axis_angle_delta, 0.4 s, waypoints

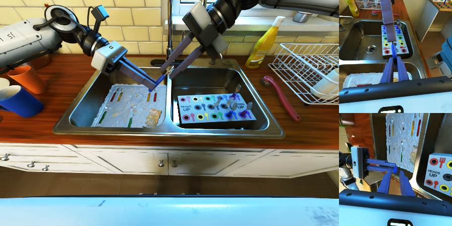R 478 4 283, -13 69 -71, -13 -72 -68, 26. L 469 63 239, -10 -78 -62, -99 -1 17, 12. Base. Head 0 52. Camera 145 0 489, 62 0 -79, 0 -100 0

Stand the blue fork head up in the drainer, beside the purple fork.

right position: 0.0 0.0 0.0; gripper: 0.3
left position: 0.0 0.0 -0.1; rotation: -0.04 0.05 -1.00 0.4; gripper: 0.0
